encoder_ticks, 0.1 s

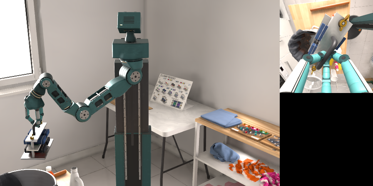R joints 61 55 92 -19 -110 -164, 314 -485 538, 0 1 -100, -2 100 1, 0, tips 0 -8 153, 5 3 152, -6 3 151. Torso joints 842. Base. Camera 2042 40 1288, -95 0 -32, 0 100 0
2741,2677,3094,1837,796,178,0,0,-8,153,5,3,152,-6,3,151,842,0,0,2048

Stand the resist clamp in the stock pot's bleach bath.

2744,2685,3113,1837,778,170,28,0,18,136,-22,-13,129,21,-11,129,843,58,-1,2030
